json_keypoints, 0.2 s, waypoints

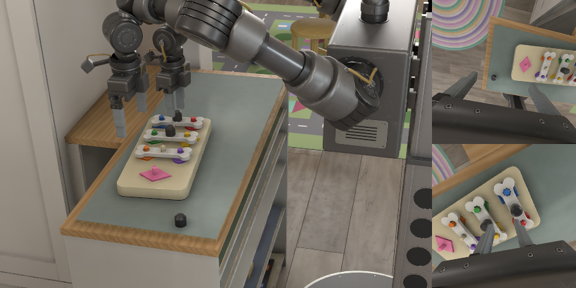R 563 -1 115, 0 0 -100, -17 -99 0, 42. L 541 331 259, 0 0 -100, 0 -100 0, 110. Base. Camera -75 1633 1024, 26 -82 -51, -96 -29 -4
{"right": {"points": [562.6, -0.5, 234.5, 567.8, 29.9, 114.5, 557.3, -31.2, 114.6]}, "left": {"points": [540.8, 330.9, 379.1, 540.8, 265.8, 259.2, 540.8, 395.8, 259.0]}, "base": [0.0, 0.0, 0.000]}

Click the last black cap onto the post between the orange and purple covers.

{"right": {"points": [562.7, -0.7, 234.4, 567.8, 29.8, 114.4, 557.4, -31.3, 114.4]}, "left": {"points": [540.9, 330.2, 379.2, 540.9, 265.2, 259.2, 540.9, 395.2, 259.1]}, "base": [0.0, 0.0, 0.001]}
